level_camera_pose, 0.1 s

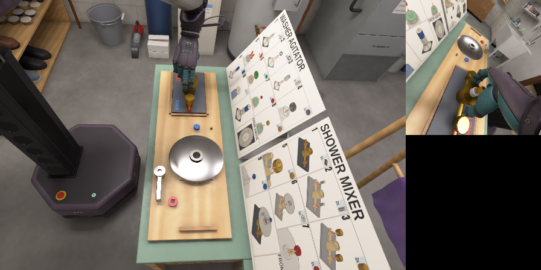R 7 584 598, 0 100 1, -14 1 -99, 67, tips 15 6 124, 23 87 125, 6 87 126, -10 41 65, -22 40 58. Base. Camera 668, 7 84 53, 100 -9 0
R502646399500600501486501401067t500500500i500500500m500500500r500500500l500500500 B500500500

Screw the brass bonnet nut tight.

R501646399500600500550500414066r500499501
